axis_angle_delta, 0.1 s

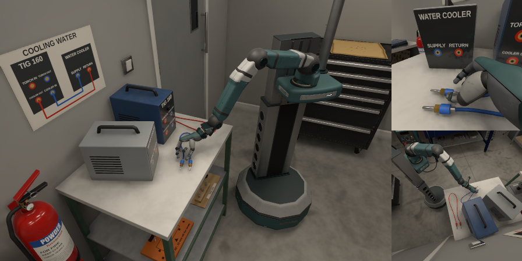R 280 -713 884, 60 -38 -70, -44 -89 11, 15, tips 15 26 124, 16 68 125, 6 44 74. Base. Camera 1212 -798 1725, -80 13 -59, 18 98 -3

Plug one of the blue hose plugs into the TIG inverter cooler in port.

position: 0.6 -0.2 -1.3; rotation: -0.26 0.11 0.96 0.4; gripper: 1.7; thumb: 0.0 -0.1 0.0; index: 0.0 0.1 0.0; middle: 0.0 0.0 0.0
base: 0.0 0.0 0.0
